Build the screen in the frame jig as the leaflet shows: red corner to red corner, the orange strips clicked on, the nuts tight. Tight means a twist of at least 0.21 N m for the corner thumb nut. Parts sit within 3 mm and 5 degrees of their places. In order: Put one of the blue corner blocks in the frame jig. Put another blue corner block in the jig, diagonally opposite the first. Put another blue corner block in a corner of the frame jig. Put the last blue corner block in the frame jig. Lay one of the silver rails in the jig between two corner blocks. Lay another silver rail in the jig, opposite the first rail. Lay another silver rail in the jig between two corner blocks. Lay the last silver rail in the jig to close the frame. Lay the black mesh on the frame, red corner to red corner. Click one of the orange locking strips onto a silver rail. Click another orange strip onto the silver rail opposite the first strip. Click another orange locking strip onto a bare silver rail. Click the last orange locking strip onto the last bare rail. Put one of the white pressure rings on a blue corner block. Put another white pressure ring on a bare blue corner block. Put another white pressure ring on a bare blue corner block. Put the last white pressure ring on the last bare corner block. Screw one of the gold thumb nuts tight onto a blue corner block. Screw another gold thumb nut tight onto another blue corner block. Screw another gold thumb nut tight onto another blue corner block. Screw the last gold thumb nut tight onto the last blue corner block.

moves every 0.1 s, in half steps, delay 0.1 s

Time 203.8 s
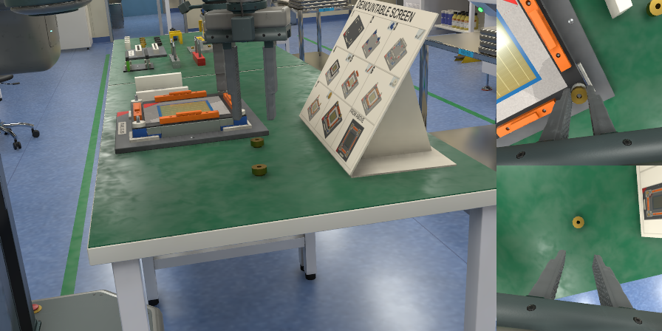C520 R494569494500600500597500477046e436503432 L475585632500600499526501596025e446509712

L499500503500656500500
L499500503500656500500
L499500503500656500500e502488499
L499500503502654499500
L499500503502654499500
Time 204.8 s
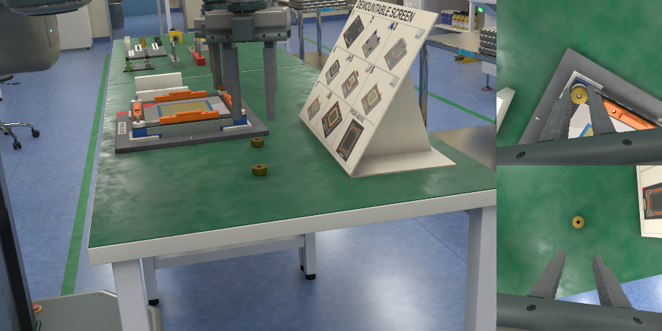C520 R494569494500600500597500477046e436503432 L475585632499600500559500419025e447505711

L498500501501654497500e503488496
L498500501502654499500
L498500501500654500500
L499500503500652500500
L499500503499616498500
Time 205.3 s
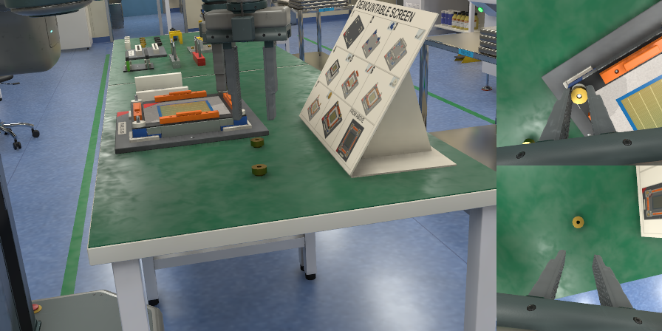C520 R494569494500600500597500477046e436503432 L475586632500600500457500410025e447503711

L499500503499570498500
hold
hold
hold
hold
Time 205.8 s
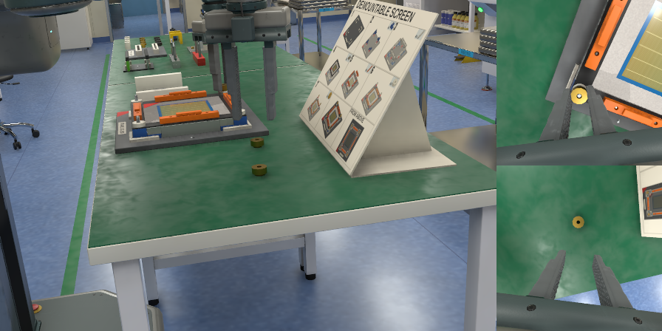C520 R494569494500600500597500477046e436503432 L475586632500600500425500434025e447503711

L498500501502500499514
hold
hold
L498498501
L498498501500482500500
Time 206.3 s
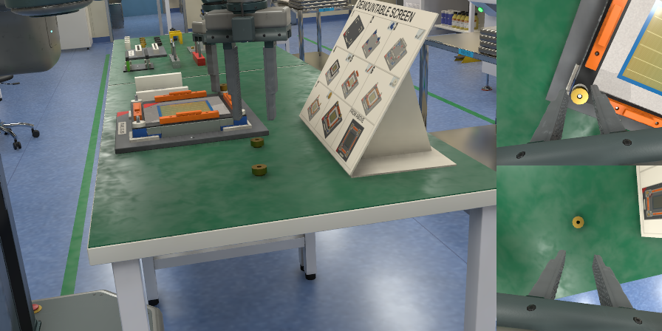C520 R494569494500600500597500477046e436503432 L476586632500600501425501434039e447503710

L498498501499438498500e499498503
L498498501497394499500
L496498502499364498500
L496498502498352501500
L496498502500348500500e502510499
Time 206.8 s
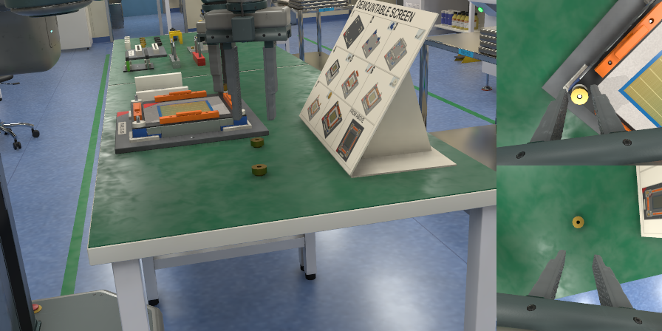C520 R494569494500600500597500477046e436503432 L476586632501600500471501404039e447504711

L499498503498346501500
L498498501500346500500e502504499
L498500501500346500500
L498500501500346500500
L498498501499344498500
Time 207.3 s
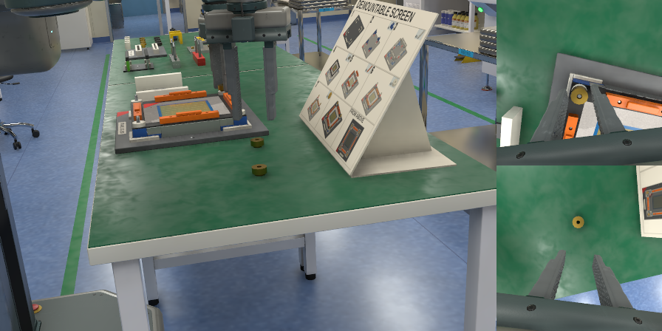C520 R494569494500600500597500477046e436503432 L475586632500600501561500421039e447505711

L498498501499344498500e500508500
L496498502499344498500
L496498502498346501500
L498498501498346501500
L498500501498346501500e497510504
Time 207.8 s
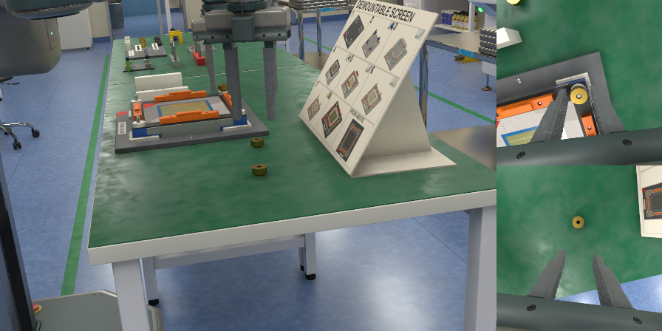C520 R494569494500600500597500477046e436504432 L475586632500600500596500527039e446507711

L498500501500346500500
L498500501500346500500
L498500501500346500500
L498498501499344498500e497510504
L499498503500344500500
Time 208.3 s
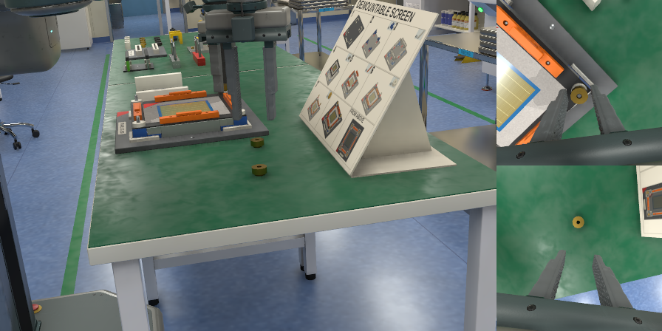C520 R494569494500600500597500477046e436503432 L475586632500600500533501594039e446509711

L497498504500344500500
L496498502500364500500
L496498502500408500500
L498498501500452500461
hold
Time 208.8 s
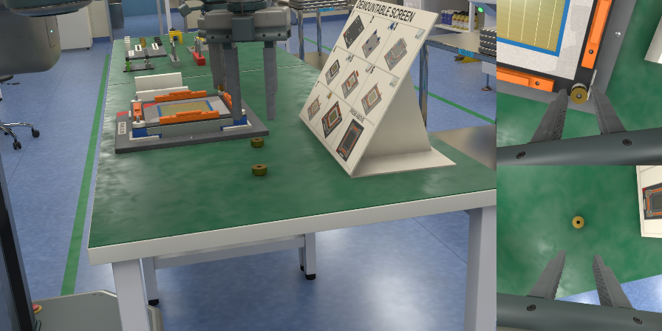C520 R494569494500600500597500477046e436503432 L475586632500600499438501578039e446511712

hold
hold
L498498501502518499500
L498500501502562499500e505492496
L498500501500606500500
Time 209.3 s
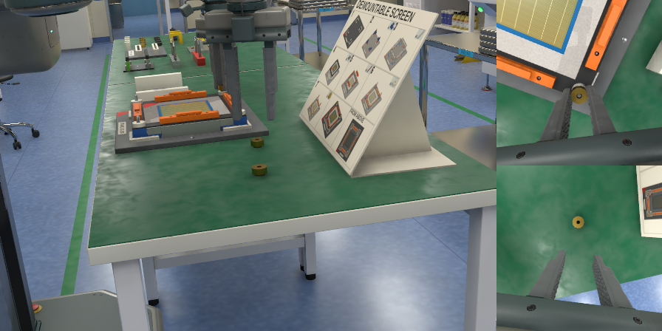C520 R494569494500600500597500477046e436503432 L475586632500600500438500578025e446511712

L498500501500636500500
L498500501500648500500e501486502
L498500501500654500500
L498500501500656500500
L498500501499656498500
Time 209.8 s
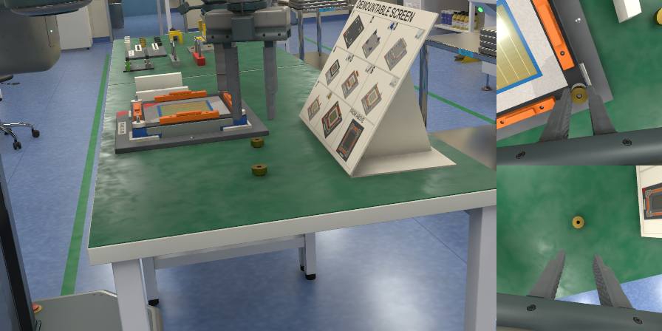C520 R494569494500600500597500477046e436503432 L476586632500600500526500596025e446509711

L498500501499656498500e502486499
L499500503499656498500
L499500503499656498500
L499500503499654498500
L499500503501654497500
